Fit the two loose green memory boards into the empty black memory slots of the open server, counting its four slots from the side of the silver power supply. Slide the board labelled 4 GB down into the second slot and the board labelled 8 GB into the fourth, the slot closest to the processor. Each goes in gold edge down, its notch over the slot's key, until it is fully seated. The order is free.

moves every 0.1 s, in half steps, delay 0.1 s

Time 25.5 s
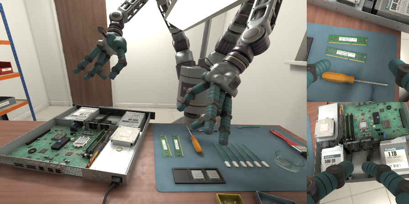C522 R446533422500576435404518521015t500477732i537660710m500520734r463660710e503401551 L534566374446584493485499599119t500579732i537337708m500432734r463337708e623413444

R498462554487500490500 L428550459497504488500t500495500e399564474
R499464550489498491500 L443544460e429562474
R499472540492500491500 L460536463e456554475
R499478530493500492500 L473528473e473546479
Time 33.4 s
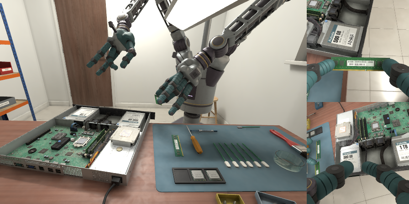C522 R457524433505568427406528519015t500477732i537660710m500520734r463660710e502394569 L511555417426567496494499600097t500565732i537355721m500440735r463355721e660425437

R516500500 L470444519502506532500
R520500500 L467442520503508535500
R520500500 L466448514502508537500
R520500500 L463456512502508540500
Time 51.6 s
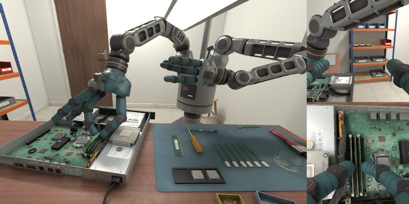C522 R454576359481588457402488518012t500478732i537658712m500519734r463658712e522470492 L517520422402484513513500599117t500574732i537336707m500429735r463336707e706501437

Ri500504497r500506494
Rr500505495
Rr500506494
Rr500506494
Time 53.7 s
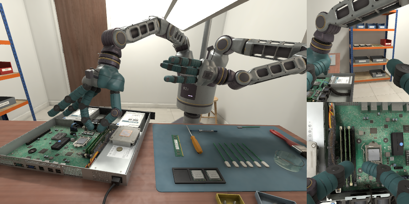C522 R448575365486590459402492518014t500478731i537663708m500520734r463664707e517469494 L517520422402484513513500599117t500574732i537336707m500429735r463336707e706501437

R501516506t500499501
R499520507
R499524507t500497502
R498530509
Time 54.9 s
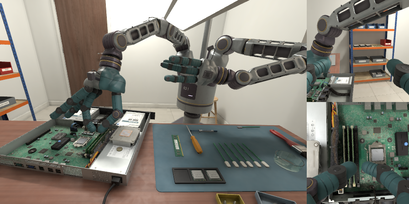C522 R450577365487590458402494517009t500483728i537663708m500520734r463665706e516472495 L518519423402484513513500599117t500574732i537336707m500429735r463336707e706501437

R494564511t500484508
R494554511t500482509
R493536509t500481509
R491520508t500480509
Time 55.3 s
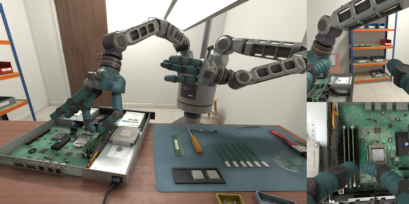C522 R450576365487590458402494518009t500482729i537663708m500520734r463665706e515471495 L518520422402484513513500599117t500574732i537336707m500429735r463336707e706501437

R493506505t500480508
R498496503t500482507
R503486502
R507480501t500488504
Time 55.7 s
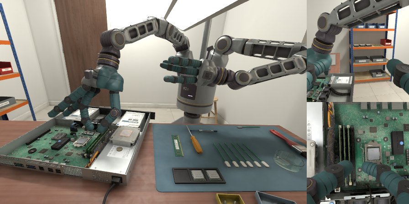C522 R448575366487590460402494518022t500470736i537663708m500520734r463665706e515470495 L517520422402484512513500599117t500574732i537336707m500429735r463336707e706501437

R504476498t500500499
R501480498t500507496
Rt500512495
R499494504
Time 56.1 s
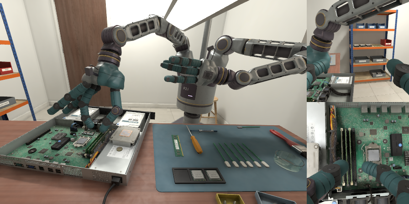C522 R448572365485590460402492518022t500469735i537663708m500520734r463665706e516470494 L518520422402484512513500599117t500574732i537336707m500429735r463336707e707501437

Rt500506498
hold
hold
R502482514497500500500 L503506492499498492500
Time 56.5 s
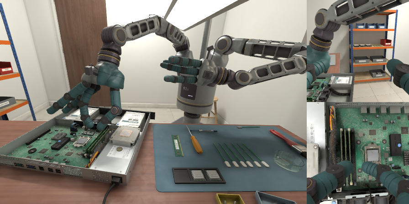C522 R448572365485590460402492518015t500476732i537663708m500520734r463665706e516469495 L517520422402484513513500599117t500574732i537336707m500429735r463336707e706501437

R503464525494500501500 L508516481498498480500
R505444539492500501500e518400522 L514522470498498470500
R506438551490500500500m500501500e512396530 L514528466497498465500
R503442558490500497500 L514534460497496462500
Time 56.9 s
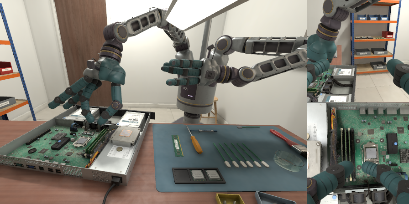C522 R449566368485589456402492518015t500477732i537663708m500520734r463665706e519454497 L519523418401495512512499599117t500574732i537336707m500429735r463336707e706489436

R499446563492500494500 L513536457495496461500
R496450566493500492500 L512536459495496461500
R495454568493502489500 L512534459495496461500
R497456569491502488500 L512534459495496461500
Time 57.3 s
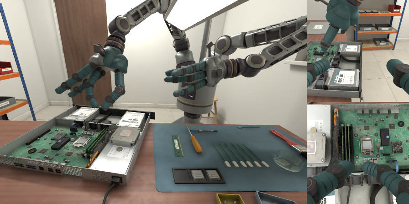C522 R449554382487584448402496519016t500477732i537663708m500521734r463665706e515428513 L522534408403524509509498600117t500574732i537336707m500429735r463336707e695454436

R494458569491500488500 L513534457495496461500
R494458569491500488500 L512534459494496459500
R493460571493500487500 L512534459495496458500e392392514
R493460571493500487500 L511534457495496458500e395414511
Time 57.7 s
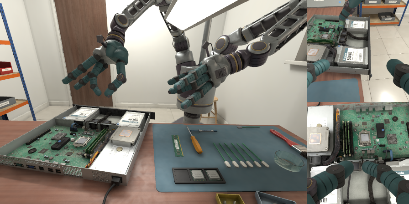C522 R449545395491581442402504520016t500477732i537663708m500521734r463665706e507415529 L525543399413548506506498600117t500574732i537336707m500429735r463336707e677431438

R493460571493500487500 L512538456495496458500e394432508
R494462569493500487500 L512544453494496459500e392448504
R493462571491500485500 L510546452494494459500e389462502
R491462569491500485500 L509552446495494458500e390480495
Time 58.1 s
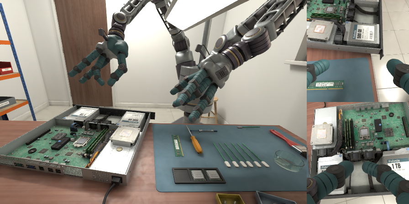C522 R448537409496577437403511521016t500477732i537663708m500521734r463665706e499407547 L528552388428569504504498600117t500574732i537336707m500429735r463336707e659422439

R490462571490500487500 L507558442494496459500e390498487
R491462569490500487500 L505566435493496464500e395518478
R492464568490500487500 L501572434494496472500
R493464563493498487500 L497568439494498482500
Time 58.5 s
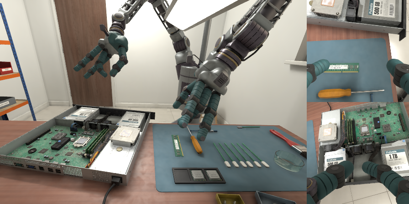C522 R446530423500572431404520521016t500477732i537663708m500521734r463665706e493402565 L530565375447585501501499600117t500574732i537336707m500429735r463336707e641426434

R494468556493498489500 L495562448
R495474542493498489500 L497550459
R495482532 L498536473
R496490518498498493500 L497520488
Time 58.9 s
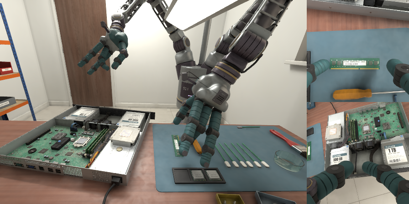C522 R446524433504568427406527520016t500477732i537663708m500521734r463665706e491400576 L530577364451587501501500600117t500574732i537336707m500429735r463336707e635435429

L497508500497498500500
R500498503
R500496503500500500500
hold
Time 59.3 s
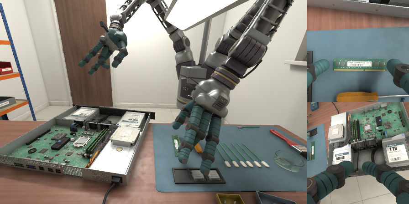C522 R445523434506568427406529519016t500477732i537663708m500521734r463665706e490400576 L529579363451587499500501600117t500574732i537336707m500429735r463336707e634436428

hold
hold
R500498500
hold
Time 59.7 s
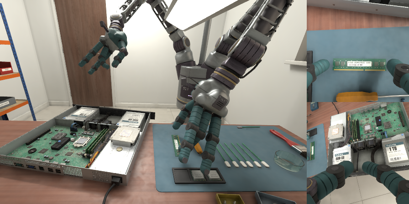C522 R445523434506568427406528519016t500477732i537663708m500521734r463665706e490400576 L529579363451587499500501600117t500574732i537336707m500429735r463336707e634436428

L502496501
R500498503
hold
hold
L500518500
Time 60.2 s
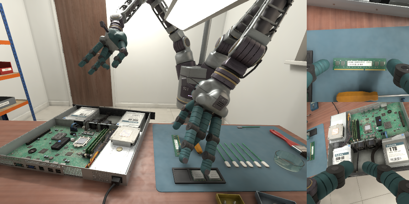C522 R445524434506568427406528519016t500477732i537663708m500521734r463665706e490400576 L529579363451587499500501600117t500574732i537336707m500429735r463336707e634436428

R500496503 L498536499
L500532500
hold
hold
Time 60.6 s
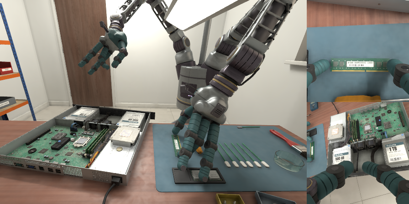C522 R445524434506568427406528519016t500477732i537663708m500521734r463665706e490400576 L529585362451587499500501600117t500574732i537336707m500429735r463336707e634440426

hold
hold
hold
L500498503
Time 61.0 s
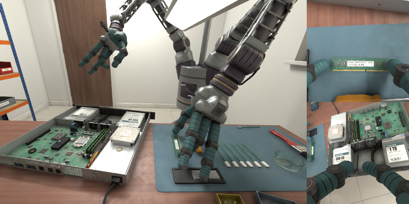C522 R445524434506568427406528519016t500477732i537663708m500521734r463665706e490400576 L529585362451587499500501600117t500574732i537336707m500429735r463336707e634439427

L500502503
L500506503
L502508501
L500508500
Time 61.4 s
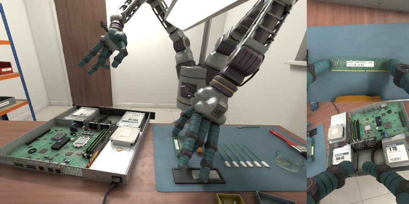C522 R445524434506568427406528519016t500477732i537663708m500521734r463665706e490400576 L529586362451587499500501600118t500575732i537336707m500429735r463336707e633440426

L500496503
hold
hold
hold
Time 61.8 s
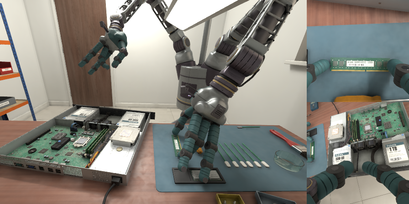C522 R445524434506568427406528519016t500477732i537663708m500521734r463665706e490400576 L529586362451587499500501600118t500575732i537336707m500429735r463336707e633440426

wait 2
L502496501t500494500m500505500
Lt500489500m500511500
Lt500488500m500512500
Lt500499500m500501500
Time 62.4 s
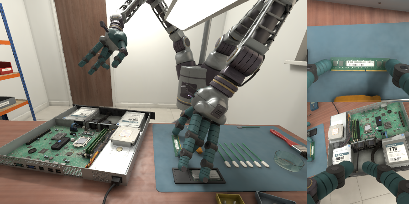C522 R445524434506568427406528519016t500477732i537663708m500521734r463665706e490400576 L529586362451587499500501600102t500568732i537336707m500437735r463336707e634440426

Lt500497500i500503502m500504500r500504504
Lt500497500i500506505m500504500r500509507
Lt500496500i500507506r500509508
Lt500496500i500510508r500507505
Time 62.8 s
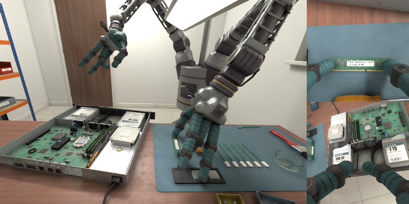C522 R445524434506568427406528519016t500477732i537663708m500521734r463665706e490400576 L529586362451587499500501600097t500566732i537341711m500441735r463343713e634440426

Lt500496500i500510507m500503500r500507505
Li500507505r500504503
L499498502i500506504m500503499r500507505
Li500504503r500507505
Lr500506504
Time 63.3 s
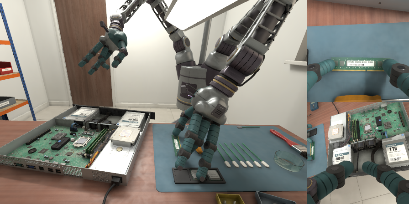C522 R445524434506568427406528519016t500477732i537663708m500521734r463665706e490400576 L529585362451587499500501600097t500566732i537353720m500440735r463349717e633440426

Lr500506504
hold
hold
R506496502 L500480513
R512496501 L503460528502500501500
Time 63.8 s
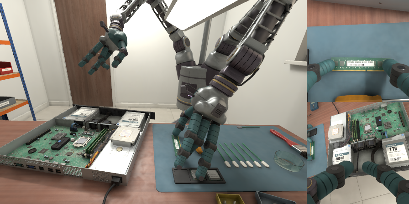C522 R445524434506568427406528519016t500477732i537663708m500521734r463665706e490400576 L529585362451587498500502600097t500566732i537354721m500440734r463351718e634439427

R517496501 L509454560502500504500
R519496502 L515464588501502506500
R523496500 L517474605502502507500
R521496499 L515478606502502507500
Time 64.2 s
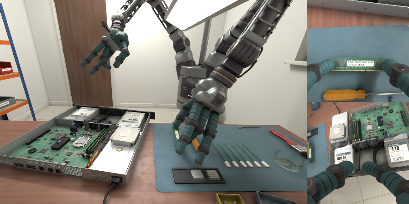C522 R449524434506568427406528519016t500477732i537663708m500521734r463665706e491399576 L531578375449586498500502600097t500565732i537354721m500440734r463354721e641428433

R520496498 L511476605503502510500
R521498499 L505470603506504512500
R523498500 L496458599506504518500
R520498500 L485448590507504521500
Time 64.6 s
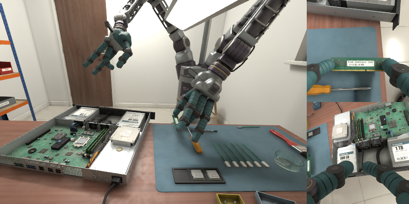C522 R453524433506568427406528519016t500477732i537663708m500521734r463665706e492399577 L533573396443582498500503600097t500565732i537354721m500440734r463354721e653421438

R520498500 L474438579506506525500
R520500500 L461428566506506531500
R521500499 L454424553507506533500
R518500499 L448422540507506536500
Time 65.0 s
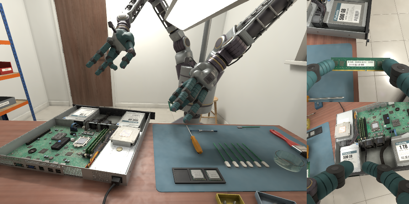C522 R457524433506568427406528519016t500477732i537663708m500521734r463665706e493398577 L527560412430571500501501600097t500565732i537354721m500440734r463354721e669425439

R520500500 L443424534506506541500
R520502500 L439430529505506542500
R521502499 L441442523505506542500
R518500499 L442454518505504542500
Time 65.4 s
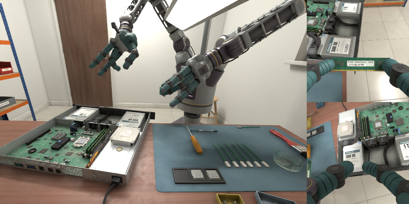C522 R461525432505568427406528519016t500477732i537663708m500521734r463665706e493398577 L514545419415553504505500600097t500565732i537354721m500440734r463354721e684445434

R517500501 L444468512505502542500e553698462
R517500501 L447476509505502539500
R514502501 L449486506504502537500
R514502501 L452494506503502535500e506698489
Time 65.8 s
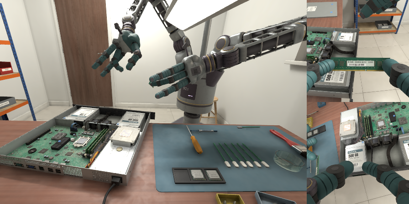C522 R465526431505568427406528520016t500477732i537663708m500521734r463665706e493397577 L503538421405531508508499600097t500565732i537354721m500440734r463354721e690479428

R516502500 L455502503504502534500e490688497
R516500500 L453504501504500534500e478682505
R516504502 L450508502504500534500e469680514
R517500501 L449508500504500534500e457672519
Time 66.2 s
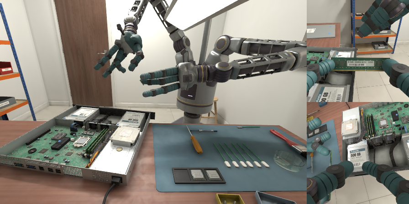C522 R468527431505568427406528519016t500477732i537663708m500521734r463665706e493398577 L493538422401509511511499599097t500565732i537354721m500440734r463354721e687512428

R514502501 L452508500502500532500e449658526
R513500500 L457506499503500528500
R509500502 L465504503503498522500
R508500503 L478504503502498514500
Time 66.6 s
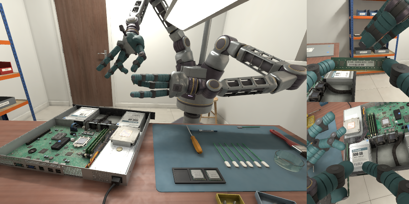C522 R471528430505568427406528519016t500477732i537663708m500521734r463665706e493398578 L484539422402488513513500599097t500565732i537354721m500440734r463354721e677536432

L490502503502498507500
hold
hold
hold
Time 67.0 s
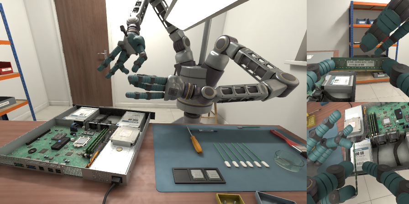C522 R472528431505568427406528519016t500477732i537663708m500521734r463665706e492398578 L482540422402484512513499599097t500565732i537354721m500440734r463354721e676541433

R504506501m500499500
R510514500t500501499m500498500
R513520500t500504499i500499500m500497499r500496503
R510520500t500501500i500501499m500499500r500499500
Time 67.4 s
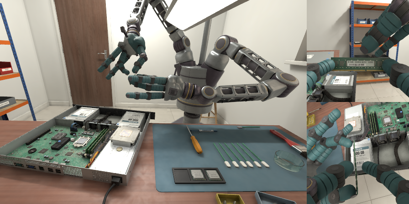C522 R473530430506568427406528519014t500477732i537663708m500520734r463665706e490400577 L482540422402484512512499599097t500565732i537354721m500440734r463354721e676541433

R509520502i500503497
R509518502i500504496
R506510502i500505495r500502499
R503502502i500505495r500501500
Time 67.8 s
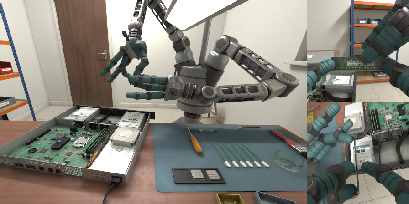C522 R475535430506568427406528519013t500478732i537659711m500519734r463663706e486404578 L482540422402484512512499599097t500565732i537354721m500440734r463354721e676541433

hold
hold
Rt500503500i500505496m500498500
Rt500505500m500496500
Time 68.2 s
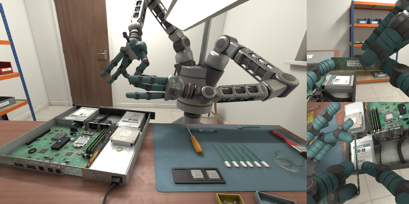C522 R475535430506568427406528519012t500479732i537660710m500519734r463664706e486404578 L482540422402484512512499599097t500565732i537354721m500440734r463354721e676541433

Rt500505500m500496500
Rt500505500m500496500
Rt500505500m500496500
Rt500505500m500496500
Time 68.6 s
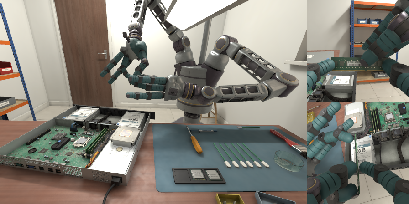C522 R475535430506568427406528519002t500484732i537664707m500514734r463664706e486404578 L482540422402484512512499599097t500565732i537354721m500440734r463354721e676541433

R500496503t500500499m500495500
Rt500505498i500498501m500492497r500497503
Rt500511495i500494505m500484492r500491508
Rt500517493i500490508m500478489r500490508
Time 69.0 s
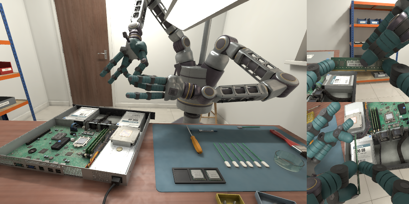C522 R475535430506568427406528519000t500485732i537661709m500512734r463662709e486404578 L482540422402484512512499599097t500565732i537354721m500440734r463354721e676541433

Ri500490508r500489509
Rt500516493i500490508m500478490r500490508 Lm500504500
Ri500490507r500490507 Lt500500499i500496497m500501500r500496497
Ri500489507r500489507 Lt500505500i500488491m500494500r500488491
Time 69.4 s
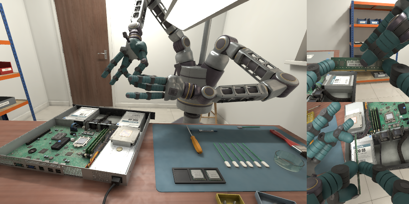C522 R475535430506568427406528519000t500486732i537649719m500512734r463648720e486404578 L482540422402484512512499599097t500565732i537354720m500440734r463354720e676541433

Ri500489507 Lt500509500i500483487m500489500r500483487
Ri500489507m500478489r500491506 Li500486489m500489500r500486489
Ri500489506r500490506
Ri500489506
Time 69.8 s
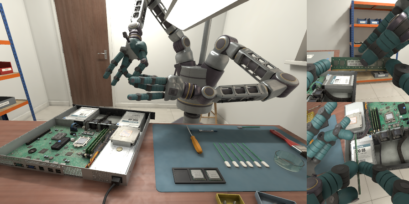C522 R475535430506568427406528519000t500486732i537636727m500512734r463637727e486404578 L482540422402484512512499599115t500573732i537337708m500429734r463337708e676541433

Ri500492504r500497501
Ri500492503r500498501 Lr500499499
Ri500495502r500497501
R497498500 L503496502
